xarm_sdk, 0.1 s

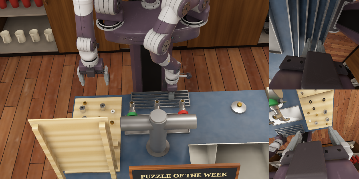R 322 -256 303, -1 0 -100, 0 -100 0, 94. L 173 94 6, -1 0 -100, -100 -1 1, 24. Base. Camera 1235 -33 1326, -64 -4 -76, 0 100 -5
right.set_servo_cartesian([322.3, -255.9, 302.9, -179.9, 0.4, 0.0])
right.set_gripper_position(850)
left.set_servo_cartesian([172.5, 94.4, 6.0, 179.5, 0.2, -89.6])
left.set_gripper_position(218)
base.move(0.0, 0.0, 0.0)

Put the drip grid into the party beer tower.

right.set_servo_cartesian([322.3, -255.7, 302.9, -180.0, 0.4, 0.0])
left.set_servo_cartesian([172.5, 94.4, 10.9, 179.6, 0.2, -89.6])
left.set_gripper_position(3)
base.move(0.0, 0.1, 0.0)
